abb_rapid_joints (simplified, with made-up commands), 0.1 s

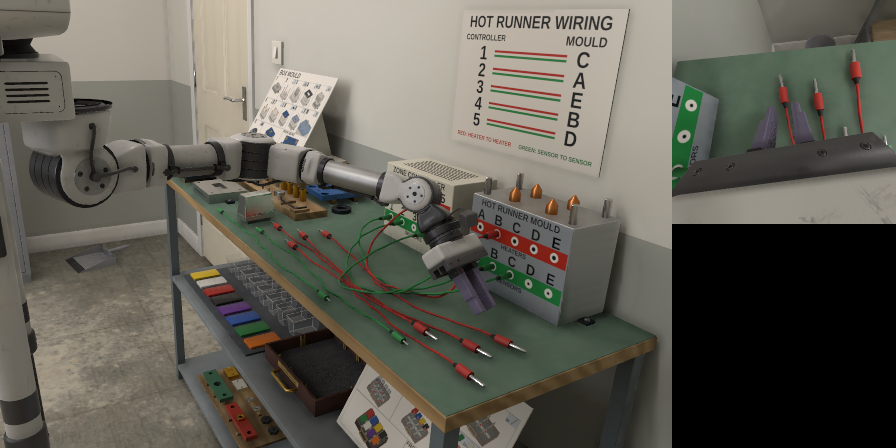R joints -22 86 94 82 75 44 27, 829 -341 58, 15 -68 -72, -98 -20 -1, 21. Torso joints 634. Base. Camera 147 -995 505, 48 82 -32, 87 -50 3
MoveAbsJ [-22.4,86.3,94.0,82.0,75.0,44.1,26.8], v10, fine, tool0;
g_MoveTo 20.7;
Set_torso [633.6];
Set_base [0.0,0.0,0.0];

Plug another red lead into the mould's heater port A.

MoveAbsJ [-21.7,86.0,94.1,81.2,75.2,44.0,26.9], v40, fine, tool0;
